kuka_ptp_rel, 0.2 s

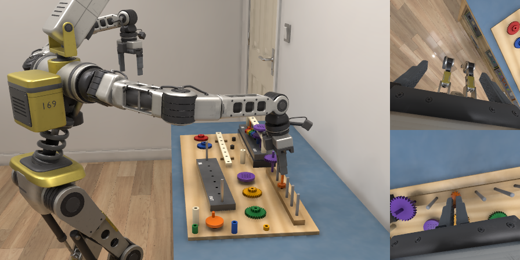R joints 58 89 -63 73 -93 75 22, 371 -643 91, 13 -10 -99, -62 -79 0, 6. L joints 114 35 -86 104 -67 102 -108, 387 115 290, 0 0 -100, 0 -100 0, 110. Torso joints 376. Base. Camera -598 -1260 610, 66 67 -33, 71 -70 -1

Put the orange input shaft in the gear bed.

R: PTP_REL {A1 2.04, A2 0.93, A3 2.47, A4 1.78, A5 -0.99, A6 4.51, A7 0.74}
R: GRIP(0.3)
